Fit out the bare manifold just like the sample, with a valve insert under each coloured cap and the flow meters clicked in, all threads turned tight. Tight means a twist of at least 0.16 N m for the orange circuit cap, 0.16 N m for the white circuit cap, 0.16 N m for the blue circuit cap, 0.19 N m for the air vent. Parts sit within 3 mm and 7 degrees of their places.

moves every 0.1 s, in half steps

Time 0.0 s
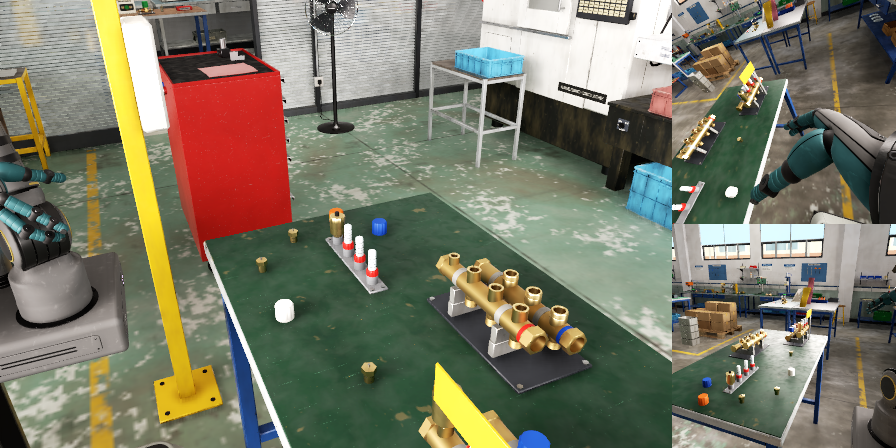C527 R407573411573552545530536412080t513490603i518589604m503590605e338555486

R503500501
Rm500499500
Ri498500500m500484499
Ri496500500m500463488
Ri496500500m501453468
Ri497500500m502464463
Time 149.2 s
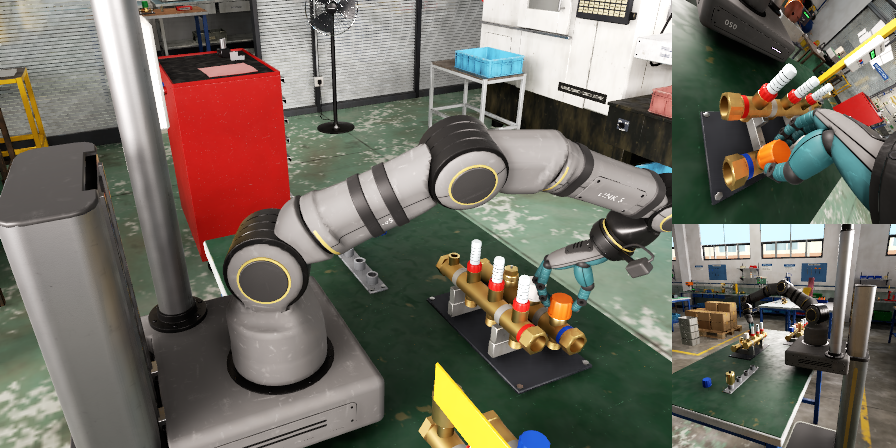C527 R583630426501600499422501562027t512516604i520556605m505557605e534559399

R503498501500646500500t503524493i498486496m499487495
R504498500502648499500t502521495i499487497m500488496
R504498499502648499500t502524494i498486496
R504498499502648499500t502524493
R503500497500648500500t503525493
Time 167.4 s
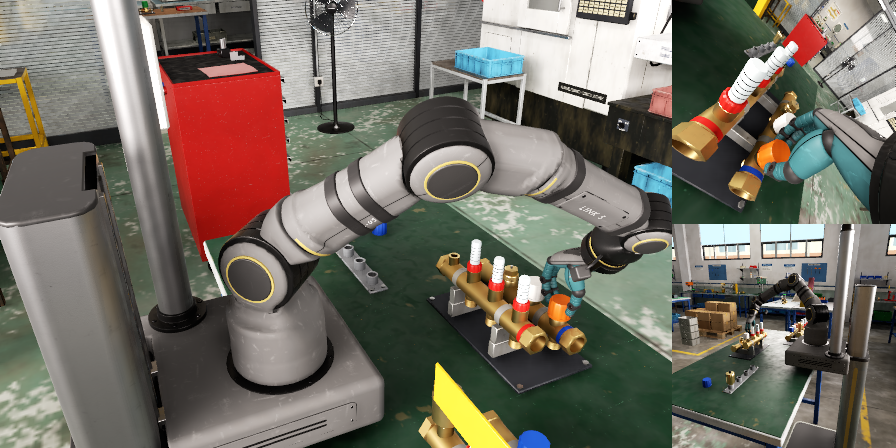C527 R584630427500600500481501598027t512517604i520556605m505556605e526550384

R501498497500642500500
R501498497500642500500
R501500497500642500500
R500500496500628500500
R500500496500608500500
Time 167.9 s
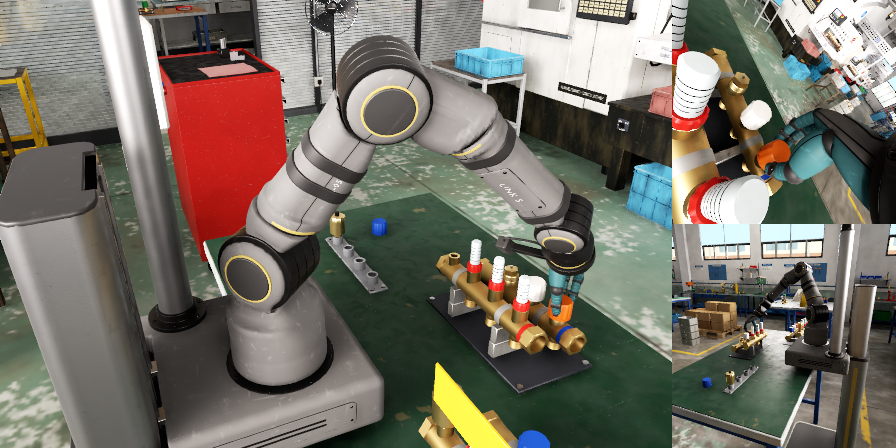C527 R584630427499600500572501570026t512517604i521556605m505557605e510535388

R499500496500592500500
R499500496500582500500
R499500496500570500500
R499502498500560500500
R499502498500554500500t504526491i497485495m500485494
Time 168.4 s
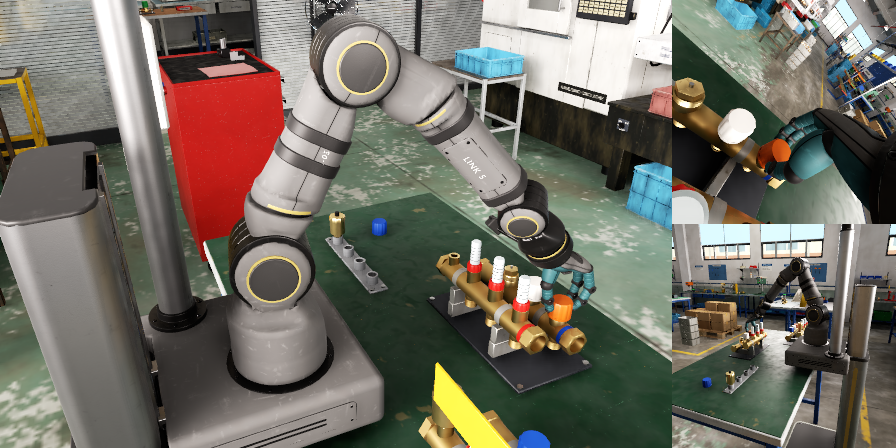C527 R584631426499600501597501523026t512518604i521557605m505557605e504530404

R499500498498552501500
R499500498498552501500e470516607
R497502499496562501500e463532623
R499502496496578501500
R499500496496594500500
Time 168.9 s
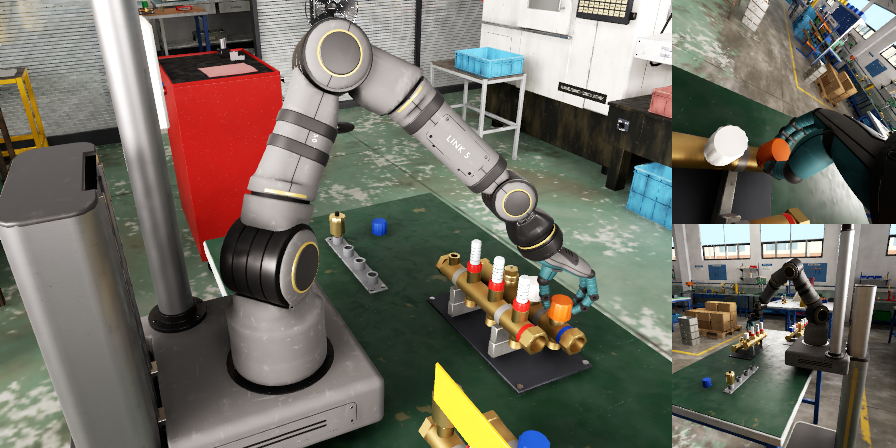C527 R584631426498600502597502477027t514518604i520558605m506557605e497534427

R499498498496610500500
R498498501496624500500
R498498501497634499500
R498498501497638499500
R497498499497626499500
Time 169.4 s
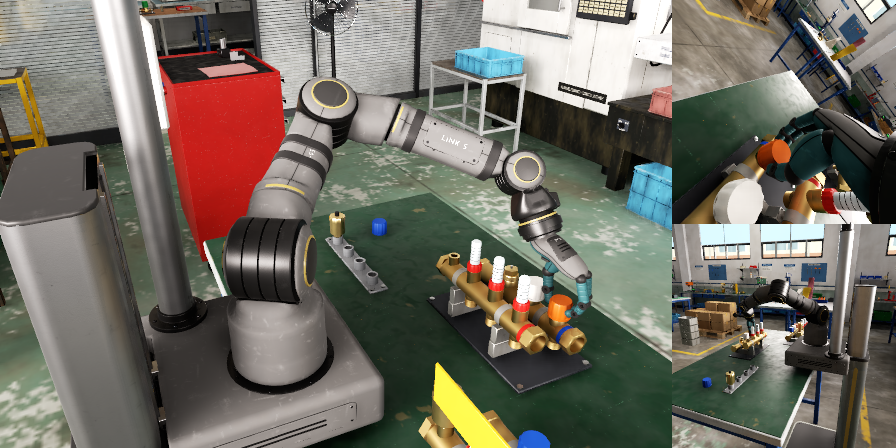C527 R584631426500600502543502410026t508518604i520556605m507557605e494559454

R496500500496606501500
R495498498498570501500t510527491
hold
Rt515527492
hold
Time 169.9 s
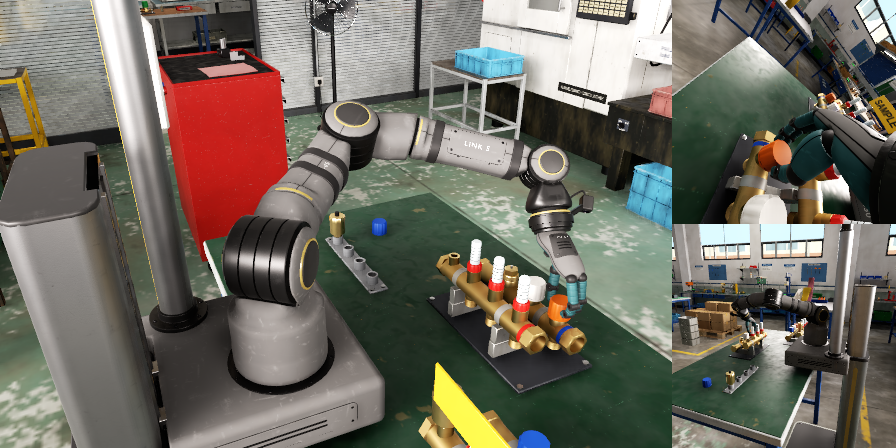C527 R584631426501600500506500400025t504518603i521555605m508558605e502569455

R496498500t518527491m497484493
hold
Rt511516497i498493498m498491497
R496498500501504502500t501502500i500499500m501499500
Rt500499500i500501500m501501500
Rt500498500i500501500m501501500
Rt500498500i499501500m500502500
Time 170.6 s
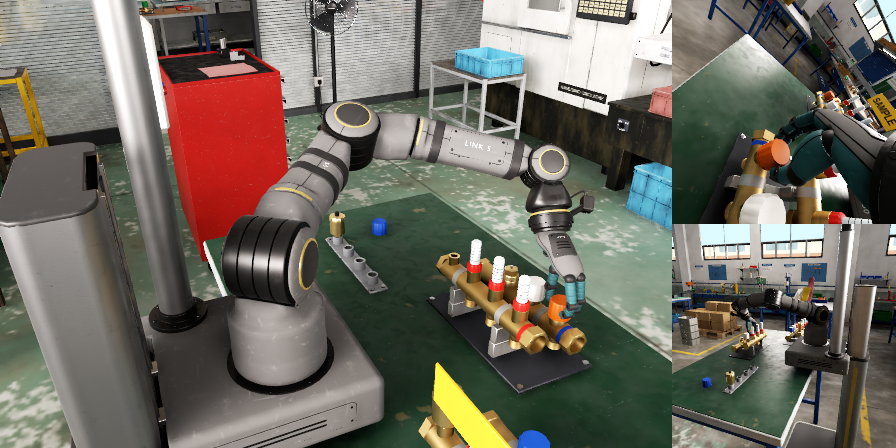C527 R584631426500600500504500400030t504516603i521558605m508560606e503569455

Rt500498500i499502500m500502500
Rt503494500i499508499m499507499
Rt506491501i499513500m499510500
Rt506493501m498508500
Rt505497501i500505500
hold
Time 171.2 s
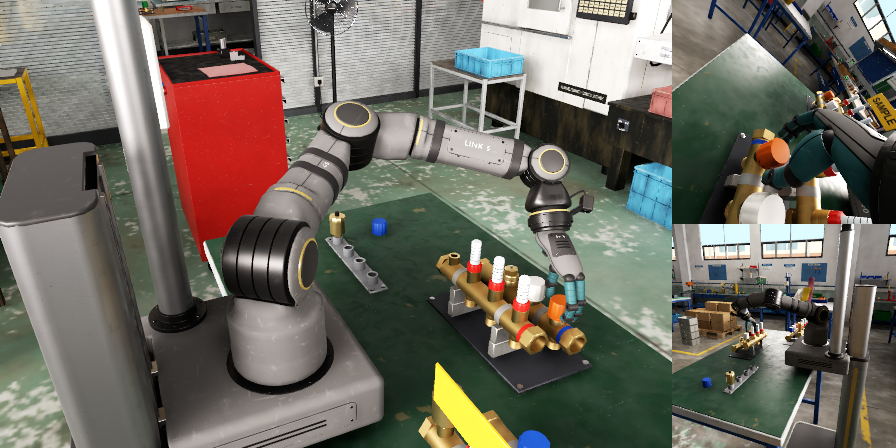C527 R583630426500600501504501400050t510508604i520571605m506570605e503569455

R501494497t502500500i500499500
R501484497
R500468500t501500500
R500452504500496500500
R496440523500482500500
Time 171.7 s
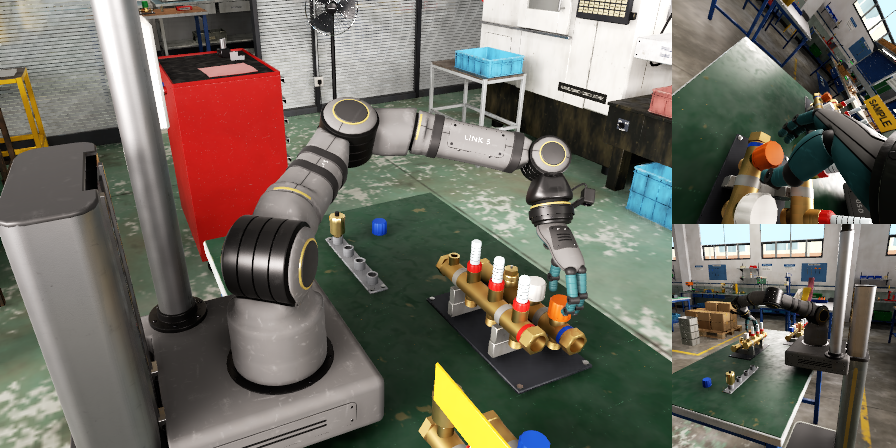C527 R583626426500600501504501400049t512508604i520570605m506570605e502567455

R492434549500462500500
R480440585500436500500
R469454616500412500500
R459470639500394500500
R453482650500386500500e394450489
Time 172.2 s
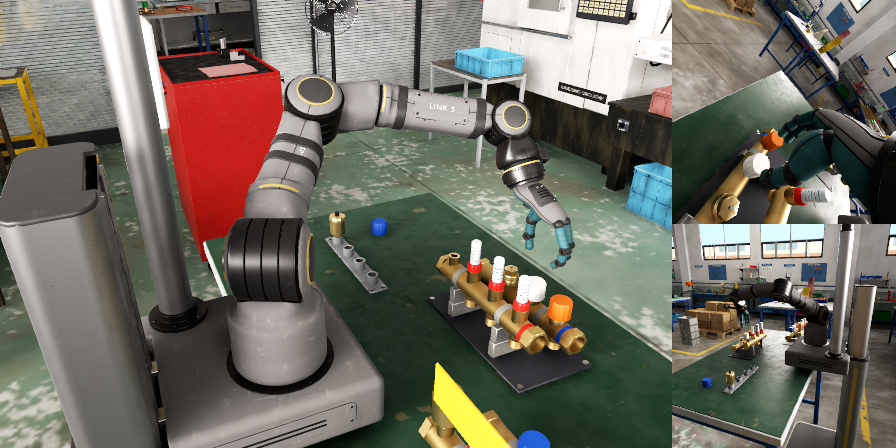C527 R579615444500600500549500413049t512508604i520570605m506570605e487557455

R450492656500382500500
R449496658500380500500
R447498657500380500500
R442500657500382500500
R435506653503384501500
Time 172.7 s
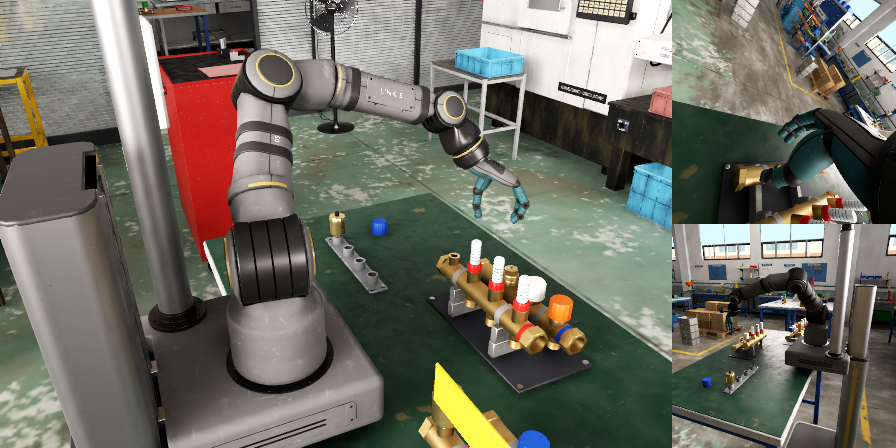C527 R568614477500600499598500480049t512508604i520570605m506570605e473547449

R429512649503386501500
R422518643503386501500
R417524641503388501500
R414534634503392501500
R411544628503396501500
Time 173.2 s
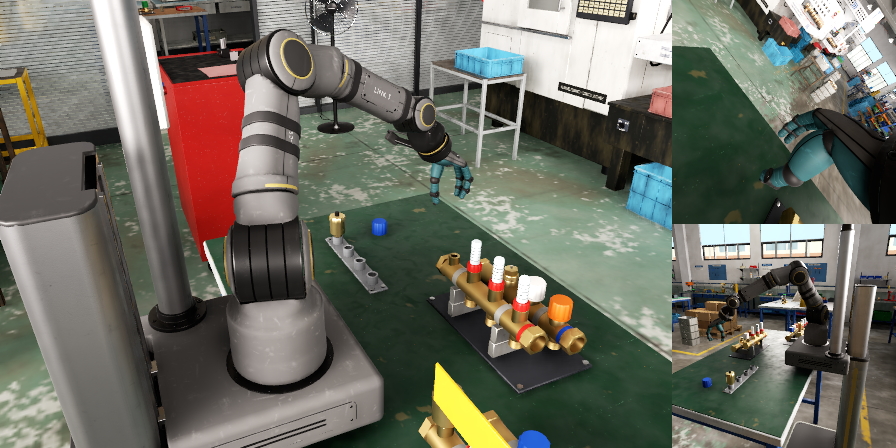C527 R551619507500600498582501557049t512508604i520570605m506570605e480539441

R408558621504400500500
R408568615505402502500
R411572605503408503500
R418568596503418503500e575564530
R435554574503436503500e555560530
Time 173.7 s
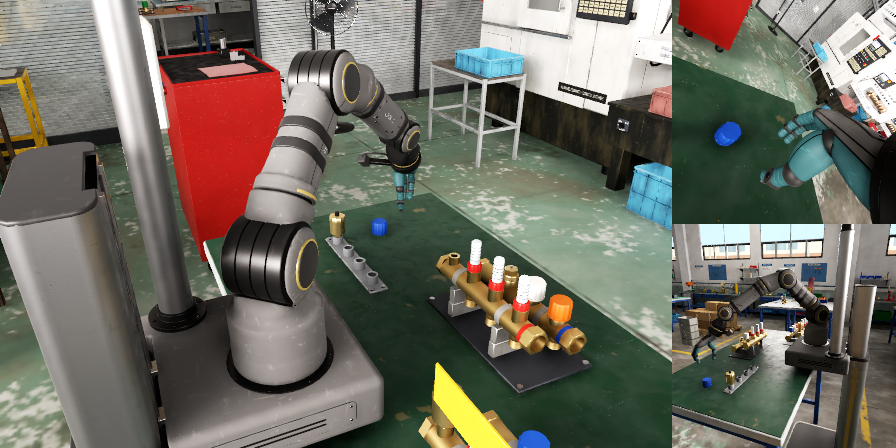C527 R532633530501600498527501596049t512508604i520570605m506570605e496547445

R456540550503454503500e538550524
R476522527503474503500
hold
R499504503501496502500
hold
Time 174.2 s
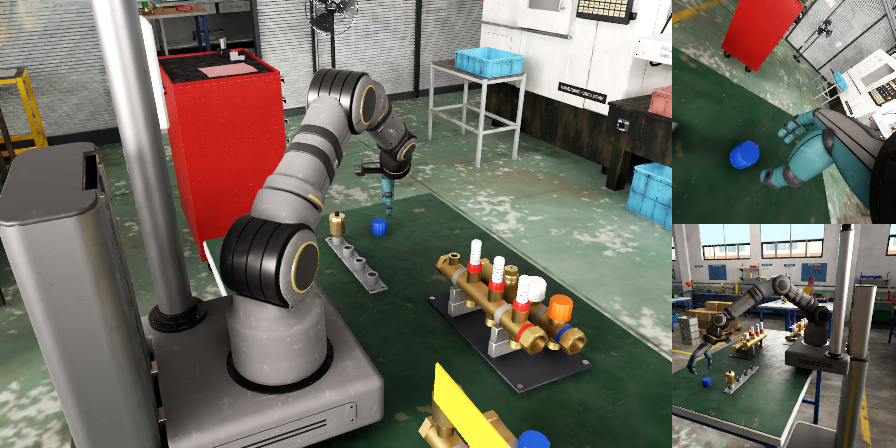C527 R526638537500600500506500600049t512508604i520570605m506570605e500553448

hold
hold
hold
R495506498
R490514496
R481530495501500502500
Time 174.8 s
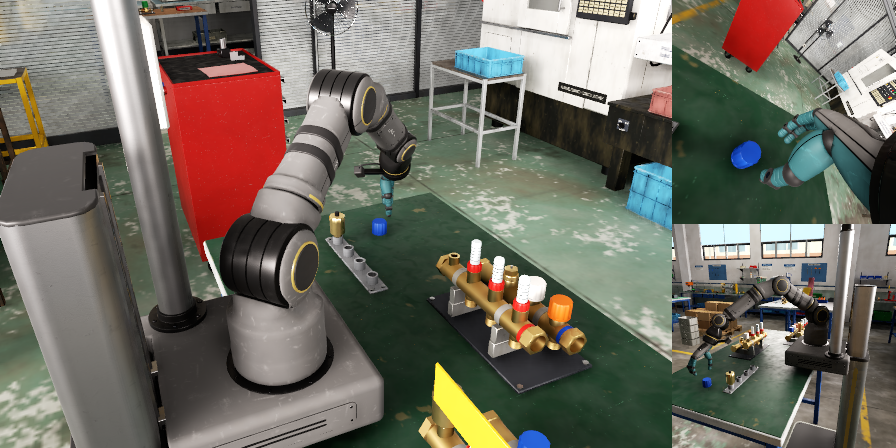C527 R526639537500600499506501600049t512508604i520570605m506570605e500554448

R476540494
R476546494
R481542495
R488532496
R492522497
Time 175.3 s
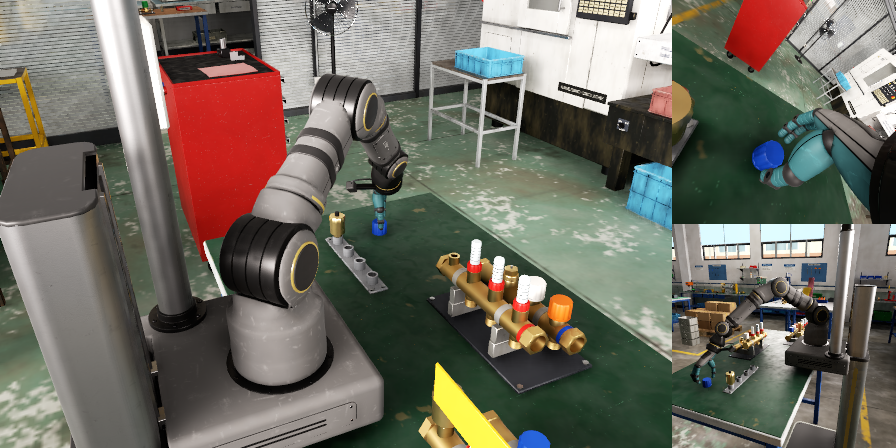C527 R521648537500600500506500600049t512508604i520570605m506570605e501556449

R499512498
hold
R502500499
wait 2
Rt500505500i500495500m500495500
hold
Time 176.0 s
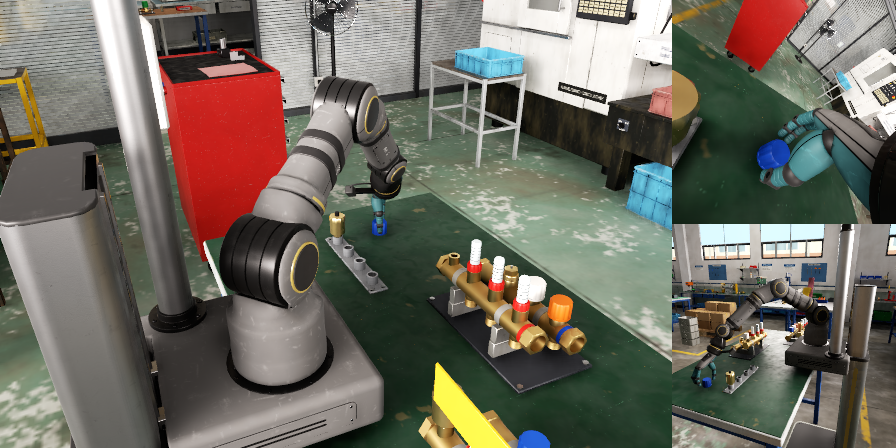C527 R521649537500600500506500600048t512509604i520569605m506569606e502557450

Rt500505500i500495500m500495500
Rt500504500i500495500m500494500
Rt500504500i500495500m500494500
Rt500504500i500495500m500494500
R501498497500502500500t500504500i500495500m500494500
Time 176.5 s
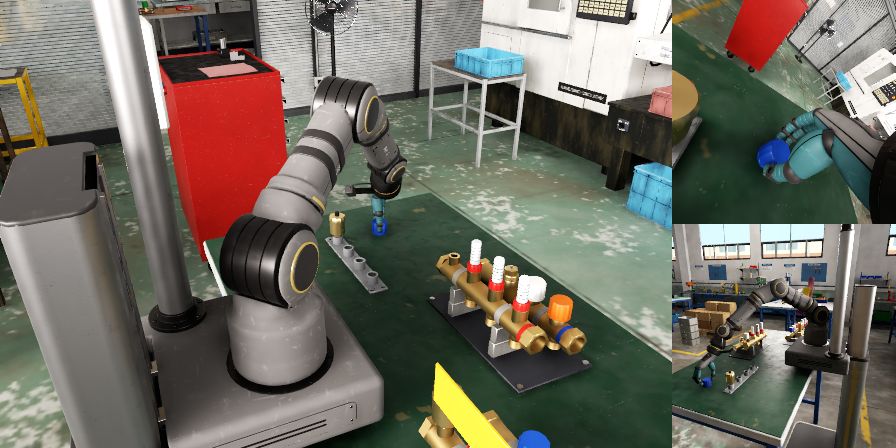C527 R521649537500600500506500600032t512515605i520561605m506560606e502557450

Rt500501500i500495500m500497500
Rt500499500i500495500m500500499
Rt501505499i500498499m500497498
R500492500t501515498i499496499m499493498
R501484497t502518496i499495498m499492498
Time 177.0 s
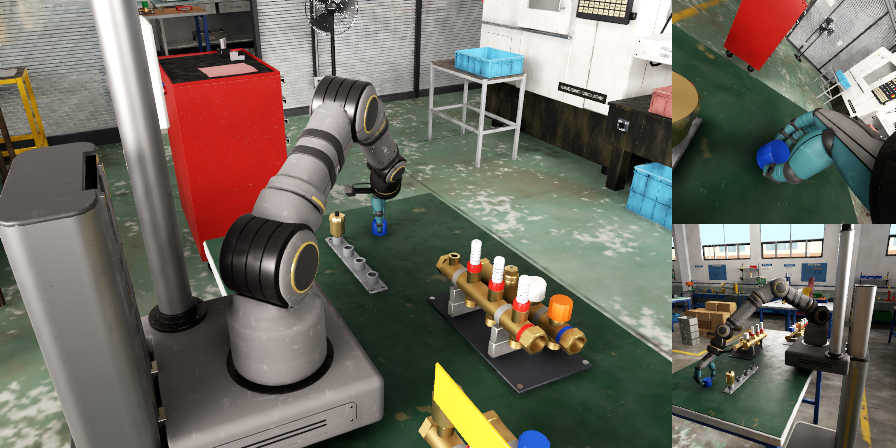C527 R521649536500600500507500600029t513516605i520558605m506558605e501557450

R507466491502496499500t501516497
R518448480500490500500t501516496i499492498m500491497
R538430461500480500500
R556416441500468500500
R572410422500458500500t501517496i499491498m500490497
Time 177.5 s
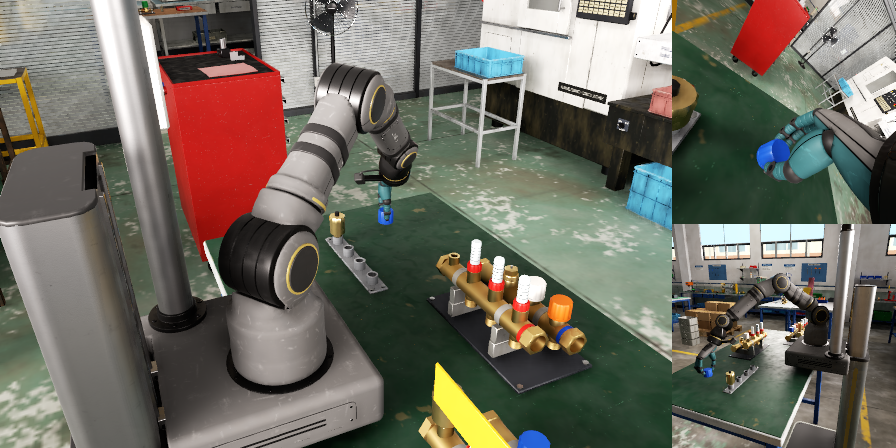C527 R526639532500600500498500600028t513517604i520558605m505558605e505551443

R582408409500450500500t501519495i499490498m500489496
R588418398501446502500t501521494
R592428390501442502500
R592444379499438503500i498490497e547502445
R590458371498434501500e544512454
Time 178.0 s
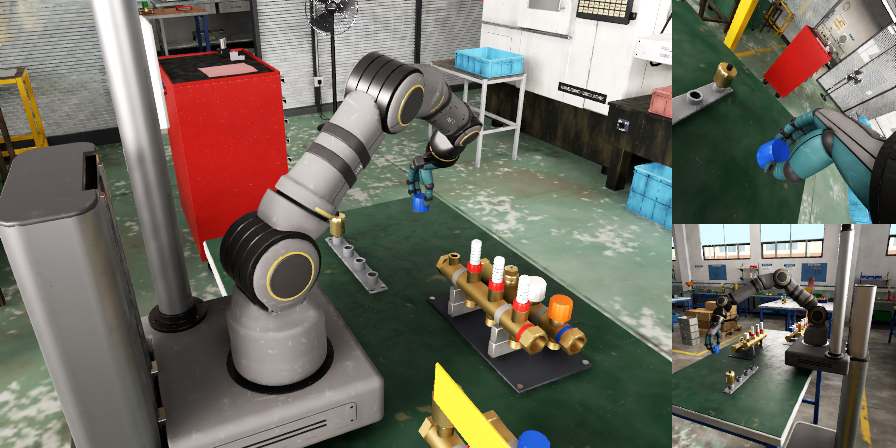C527 R543623511500600500461500592027t513518604i521557605m506557605e515546428

R587470364498432501500e546520460
R583480359500430500500e548528464
R577490355499428503500
R574496352499428503500
R569500349498428501500
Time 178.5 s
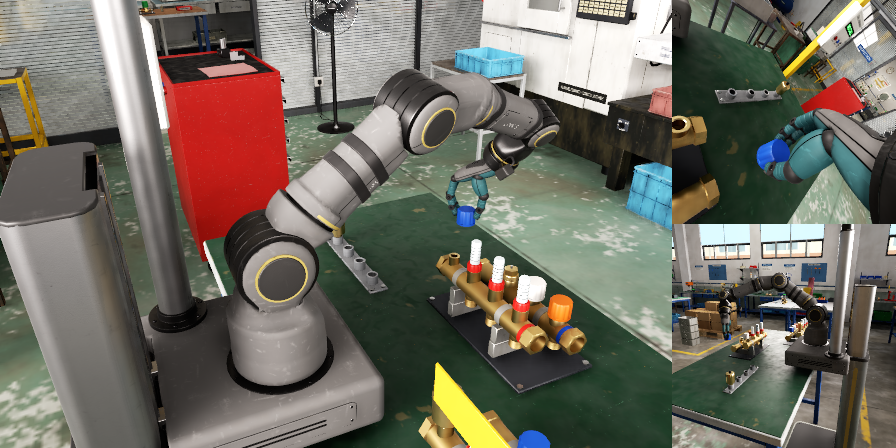C527 R560618483500600500422500562027t512517604i520557605m506557605e525551420

R567500350498430501500
R558506365498436501500
R547510386498444501500
R532514418498460501500
R518514449498474501500
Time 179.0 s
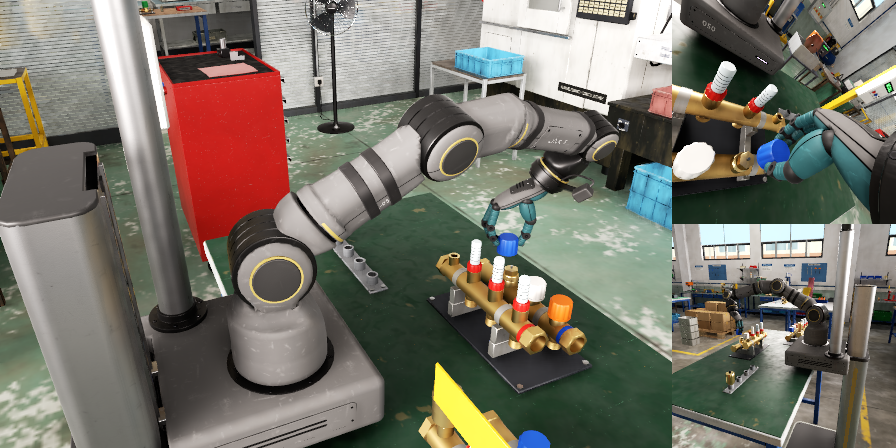C527 R571620457500600500403500524027t512517604i520557605m506557605e531558416

R509510475
hold
hold
hold
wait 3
R499502498
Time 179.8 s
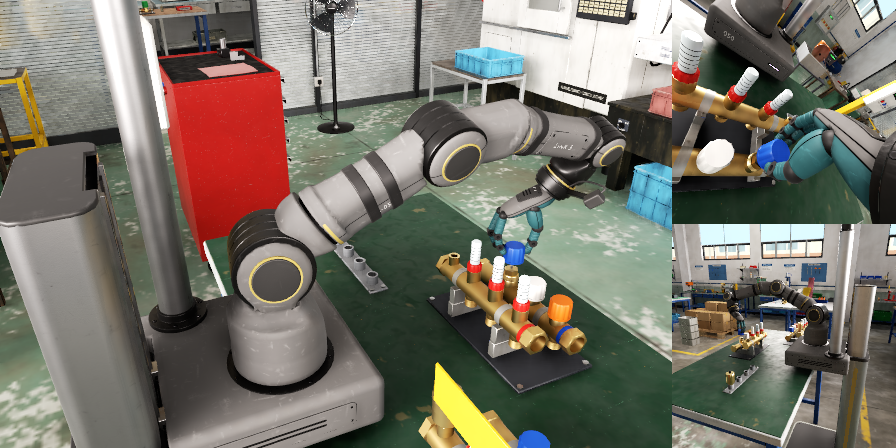C527 R572621454500600499402500518027t512517604i520557605m506557605e532559415

R499506498
R499512498
R499518498
R499524498
R501526497
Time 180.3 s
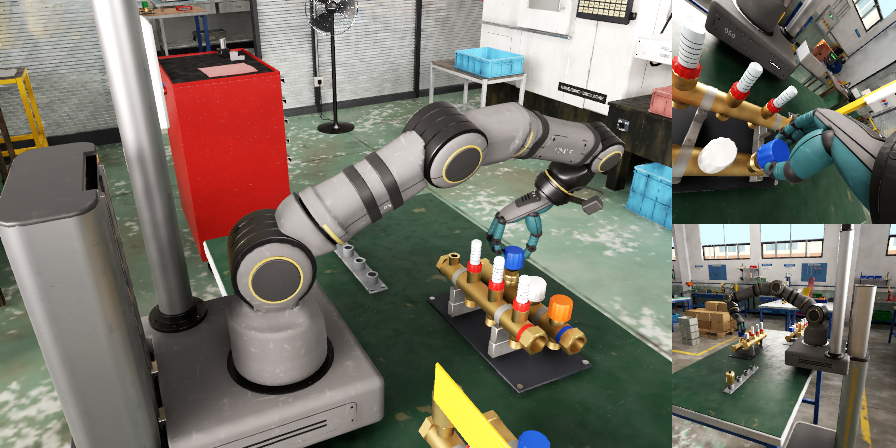C527 R572624454500600499402500518027t512517604i520557605m506557605e532560415

R502528499
R500528500
R500522500
R499516498
hold
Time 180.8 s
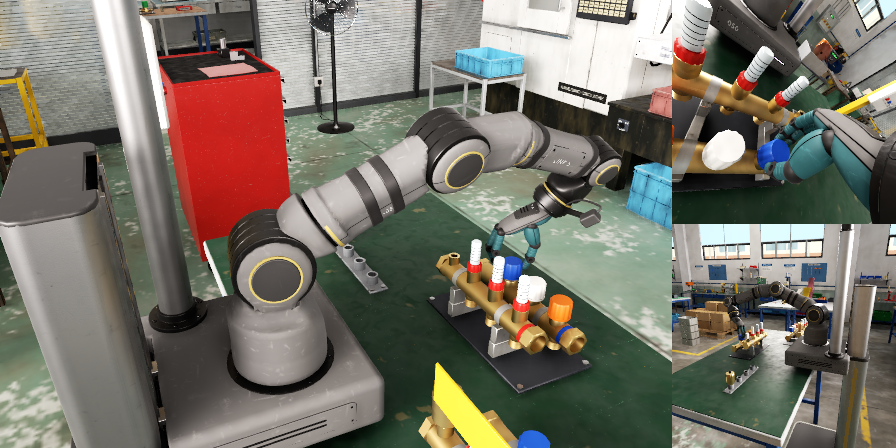C527 R572629454500600499402500518027t512517604i520557605m506557605e533562416

hold
hold
R501502497500528500500t503524493i498489497m499487495
R502502499500560500500t504525493
R502502499500598500500
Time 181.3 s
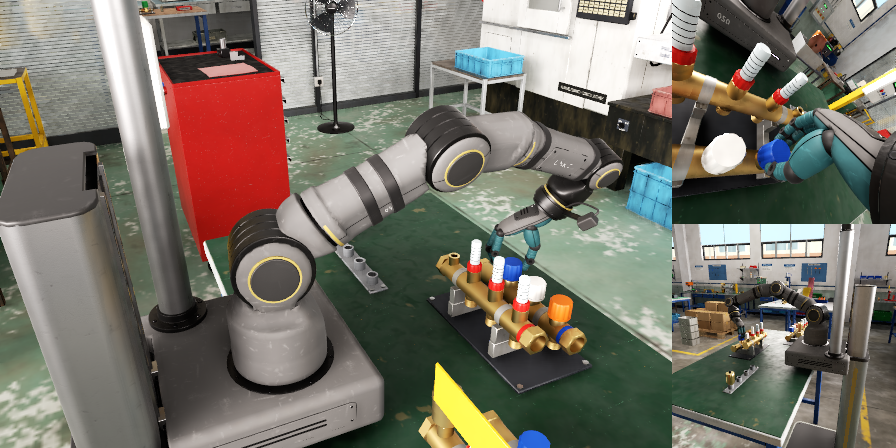C527 R572629454500600500405500531027t512517604i520557605m505557605e532560414

R502502499500626500500
R502500499500642500500
R504500499500650500500e429406457
R503502497503652501500
R503502497503652501500
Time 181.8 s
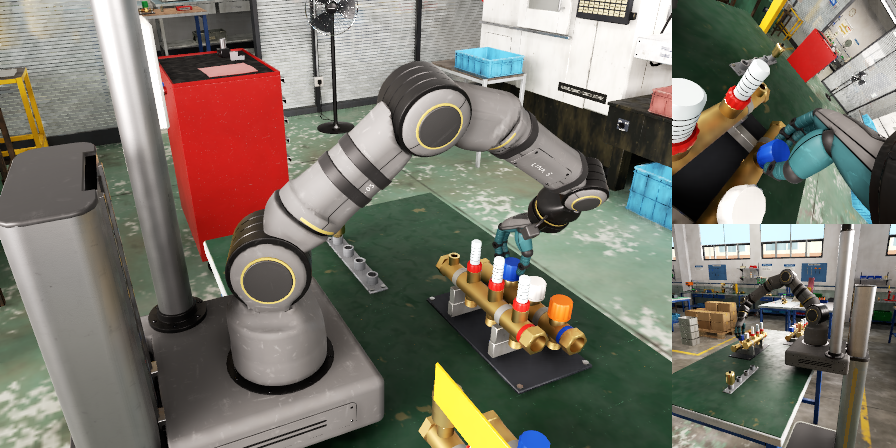C527 R573629455500600500470500595027t513517604i520557605m505556605e522543404

R502502495500652500500
R502502495500648500500
R500502494500628500500t501525492
R500502494500604500500
R500502494500588500500
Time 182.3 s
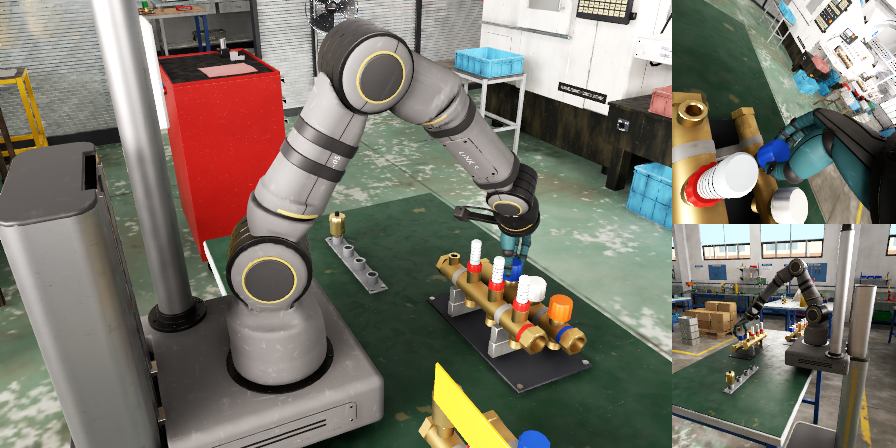C527 R573629454500600500562500578026t512518604i520557605m504557605e506532405

R500504496500578500500
R499504496500570500500t502523493i498487496
R499504496500562500500
R499504496500556500500e445508589
R499504496498554501500
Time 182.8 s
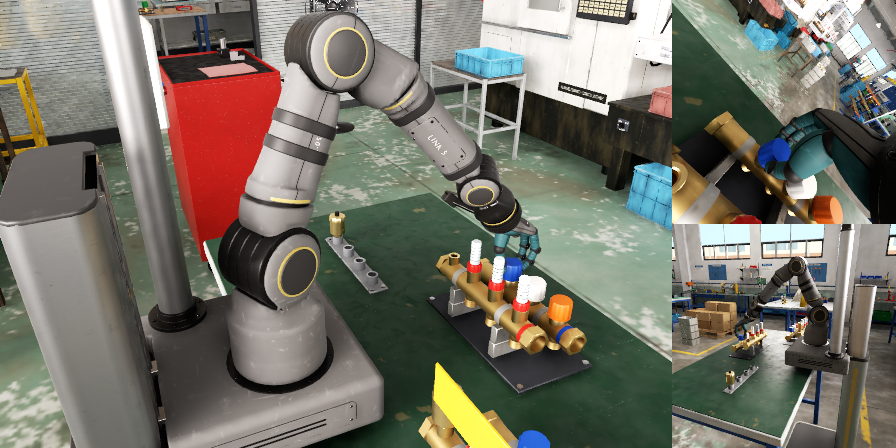C527 R573630454500600501592500539026t513519604i520558605m505558605e496530419

R500502496498554501500e442526597
R499504496496568501500
R500504494498592501500e411588648
R499502496497618499500
R499500496497636499500
